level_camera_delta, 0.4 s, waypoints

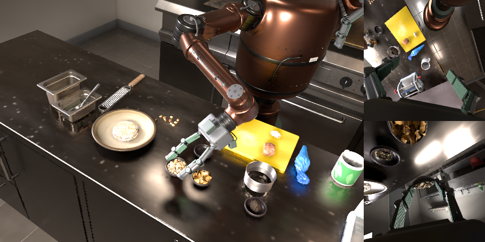R 48 718 666, -70 60 -37, 47 -1 -88, 67. L 569 387 883, 0 100 0, 97 0 23, 138. Camera 835, 5 63 77, 100 -8 0

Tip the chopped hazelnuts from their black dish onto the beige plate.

R438490593501546501488 L500500500500500500500
